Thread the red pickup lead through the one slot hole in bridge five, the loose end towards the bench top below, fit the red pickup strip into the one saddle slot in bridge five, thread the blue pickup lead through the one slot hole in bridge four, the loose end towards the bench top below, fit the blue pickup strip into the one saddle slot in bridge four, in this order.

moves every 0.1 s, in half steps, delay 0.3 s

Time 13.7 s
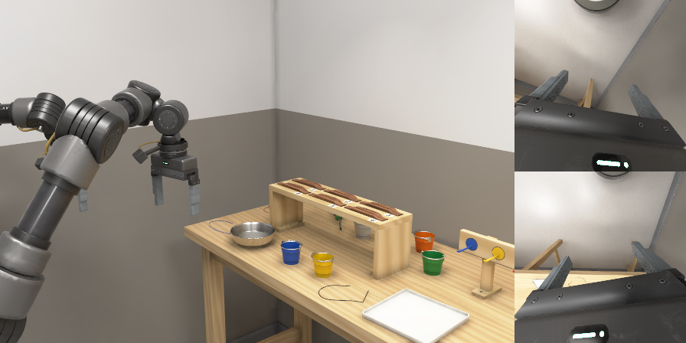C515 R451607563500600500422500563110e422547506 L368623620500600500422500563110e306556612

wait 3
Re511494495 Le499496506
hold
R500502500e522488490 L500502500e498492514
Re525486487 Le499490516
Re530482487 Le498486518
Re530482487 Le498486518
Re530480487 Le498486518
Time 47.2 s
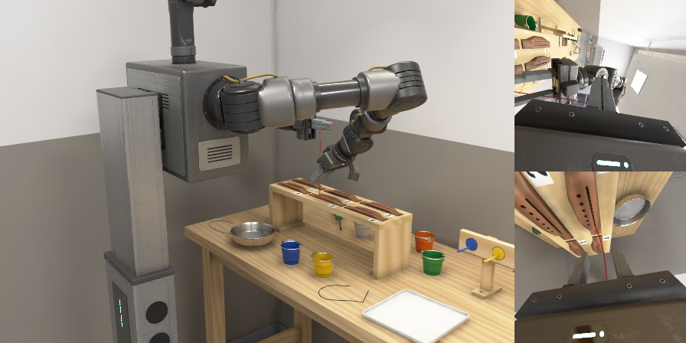C515 R546622676453570553425500433039e586540585 L557582684567500426500400500000e452572761

hold
hold
hold
R497504507 L500504500
R495508513 L500510500
R494518512 L500518500
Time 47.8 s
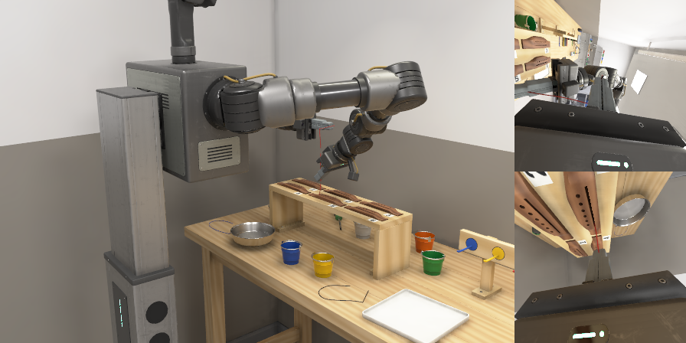C515 R546622676453570553425500433000e586540585 L557582684567500426500400500000e452572761

R496526505 L500526500
R497534500 L500534500
R499534498 L499536498
R499536498 L499534498
R500530500 L499532498
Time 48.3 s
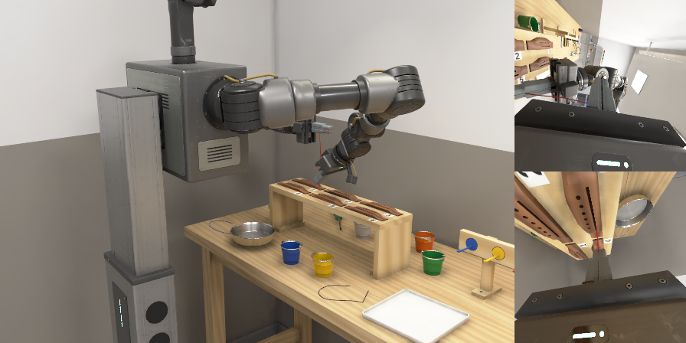C515 R545626678453570553425500433000e586542587 L557585684567500426500400500000e452574761

R498520501 L500520500
R500508500
Re501492504
hold
hold
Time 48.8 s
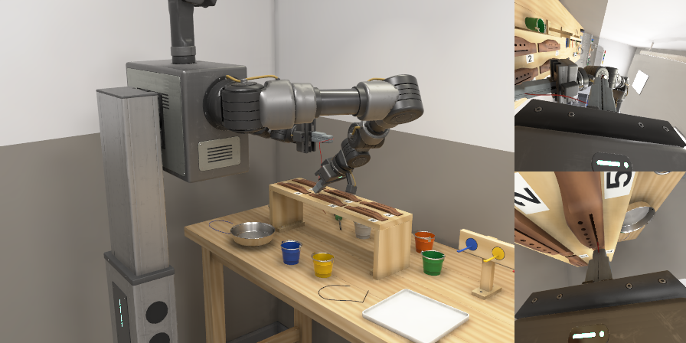C515 R545633678453570553425500433000e586548588 L557592684567499426500400500000e452578759

hold
R500500500500500500540
hold
hold
hold
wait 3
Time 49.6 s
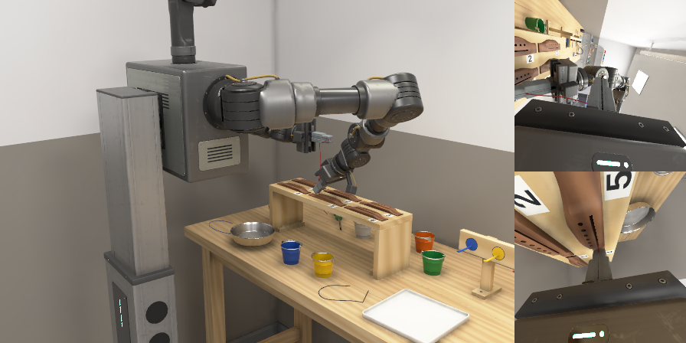C515 R545633677453570553425500433000e586547589 L557592684567500426500400500000e452578759

hold
R502488499
R502468496
R505450494499498498500
R504444492497498500500
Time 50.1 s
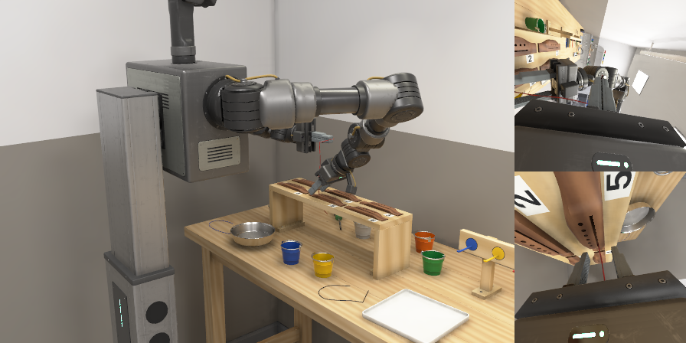C515 R545633677453570553425500433040e586547589 L557592684567500426500400500000e452578759

R504454492
R502472496
hold
R500500500
hold
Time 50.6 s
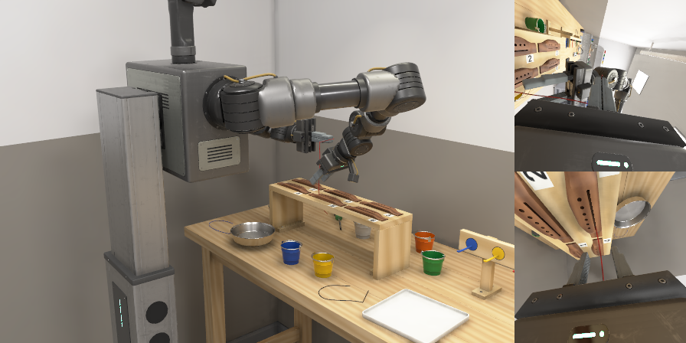C515 R546623676453571552426500433040e586540586 L557592684567500426500400500000e452578759

R500500500500500500460
hold
hold
hold
hold
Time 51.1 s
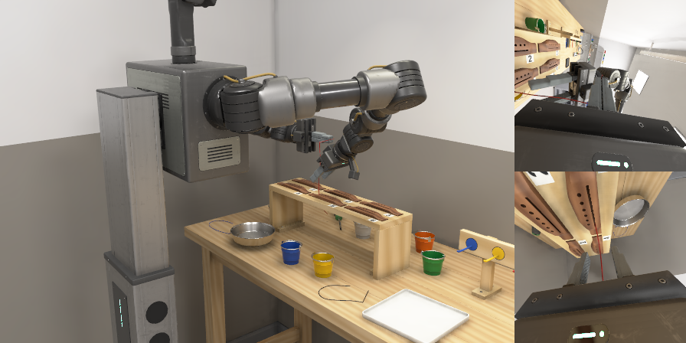C515 R546622676453571552426500433040e586539585 L557592684567500426500400500000e452578759

hold
hold
hold
hold
R502504499 L500504500
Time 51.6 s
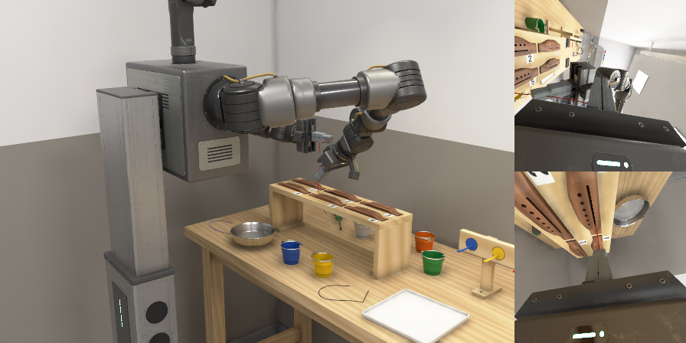C515 R546622676453571552426500433000e586539585 L557592684567500426500400500000e452578759

R505510497 L500510500
R505520497 L500520500
R502528496 L500528500
R500534497 L500534500
R500536497 L500536500
R499536498e500520507 L499536498
R497532500 L500532500
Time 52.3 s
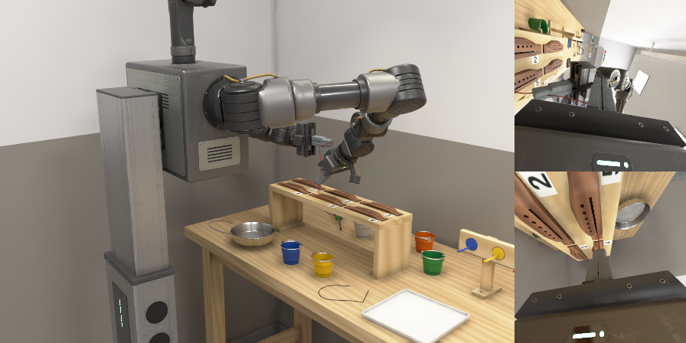C515 R546626675453571552426500433000e586541585 L557596684567500426500400500000e452580759

R497520500 L499520498
hold
hold
L500500500
R500500500
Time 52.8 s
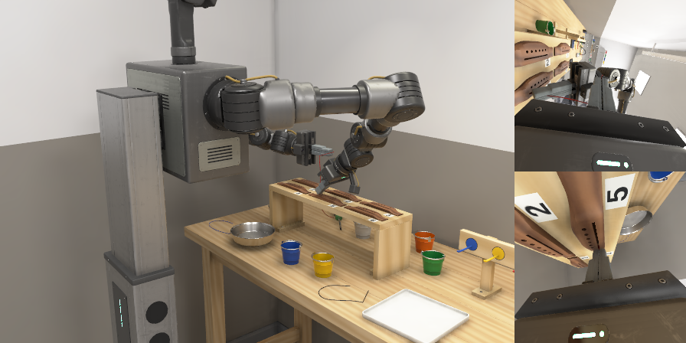C515 R546633675453571552426500433000e586546587 L557603684567499426500400500000e452584757

R500500500500500500540
hold
hold
hold
hold
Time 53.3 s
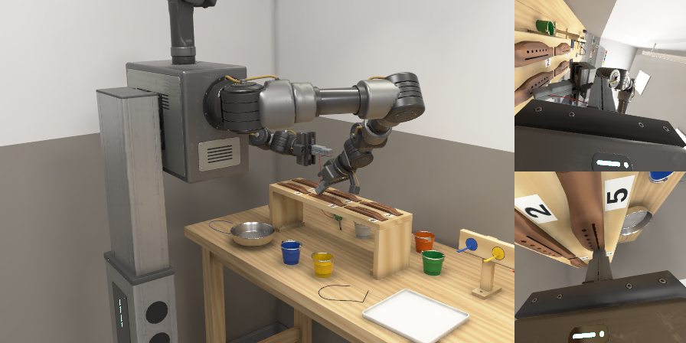C515 R546633675453571552426500433000e586546587 L557603684567500426500400500000e452585757

hold
R500496500
R500478503
R498456504
R498444504
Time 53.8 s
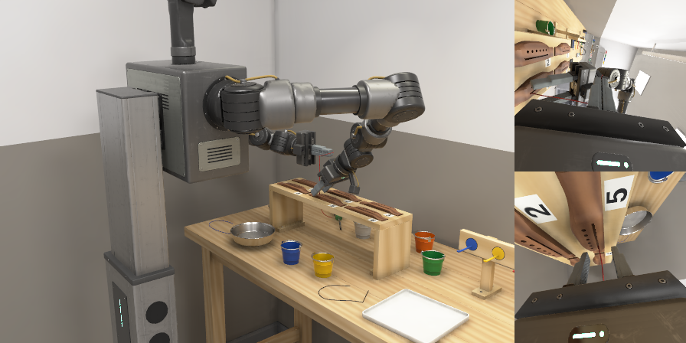C515 R546633675453571552426500433040e586546587 L557603684567500426500400500000e452585757

R497448502501500502500
R498466501
hold
R500498500500500500500 L500500500
hold
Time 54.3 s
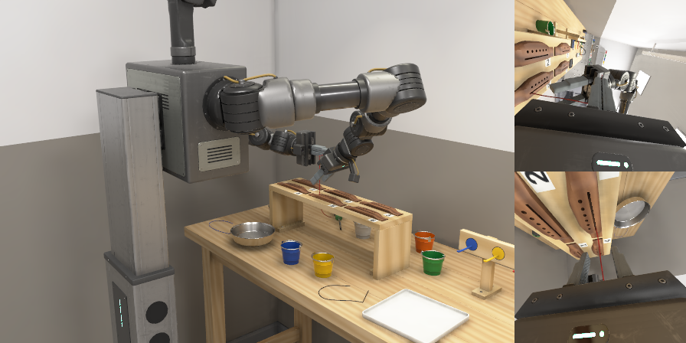C515 R546623676453571552426500433040e586541585 L557603684567499426500400500000e452585757

R498500501500500500460
hold
hold
hold
hold
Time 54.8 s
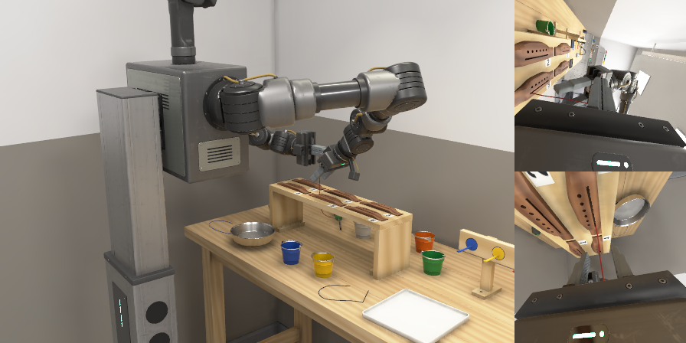C515 R546622676452571552426500433039e586540585 L557603684567500426500400500000e452585757

hold
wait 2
R497504502 L500504500
R495510506 L500510500
R496518505e499508513 L500518500e503502498
R500526500e500510507 L500526500
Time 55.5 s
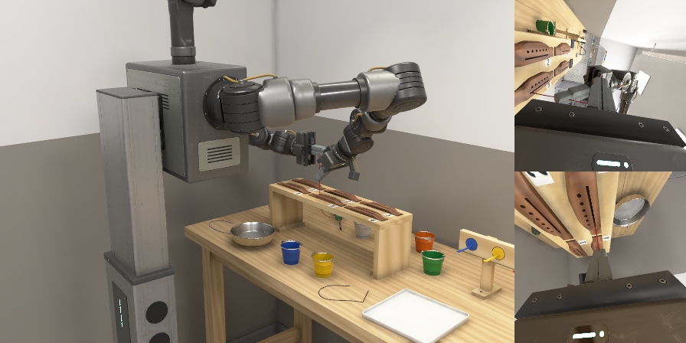C515 R546622676452571552426500433000e586540585 L557603684567500426500400500000e452585757

R502532496 L500532500
R502536496 L499536498
R500536497 L500536500
R500532497 L500532500
R500520500 L500520500
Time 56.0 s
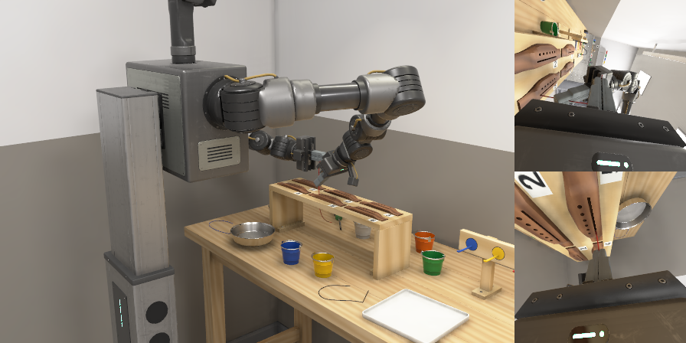C515 R545628676452571552426500433000e586543587 L557609684567499426500400500000e453586756

hold
hold
R499500498
hold
hold
hold
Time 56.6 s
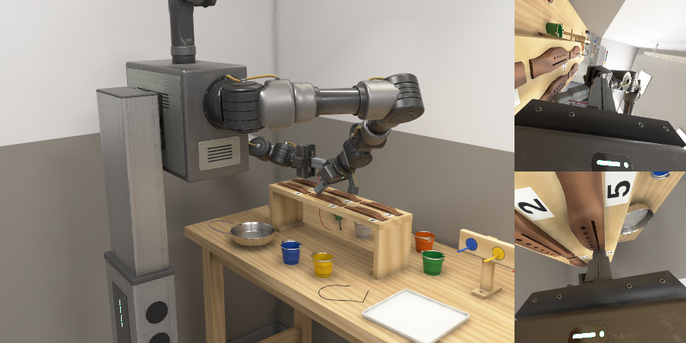C515 R546633676452571552426500433000e586547588 L557614684567499426499400500000e453589754

R500500500500500500514
hold
hold
hold
R502498499
